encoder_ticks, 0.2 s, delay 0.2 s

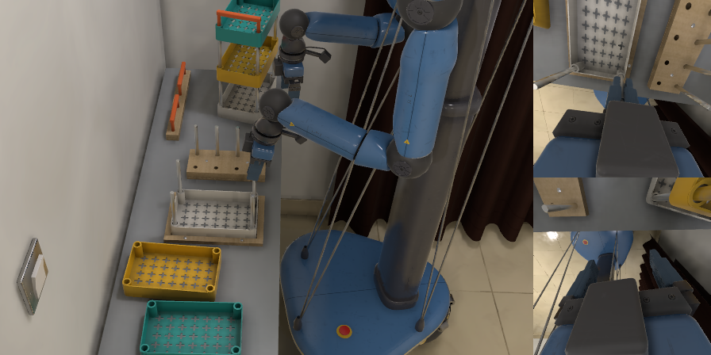R joints -2 -33 134 0 -101 2, 230 -210 161, 0 0 -100, 0 -100 0, 94. L joints -35 -11 110 -5 -88 25, 361 40 119, 21 -4 -98, -17 -99 0, 9. Torso joints 781. Base. Camera 532 1216 1264, -12 -71 -70, -99 14 3
2024,1667,3573,2048,903,2072,94,1646,1927,3300,1991,1042,2338,9,781,0,0,2048

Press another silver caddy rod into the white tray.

2024,1669,3572,2048,902,2072,94,1647,1924,3283,1992,1061,2339,0,781,0,0,2048
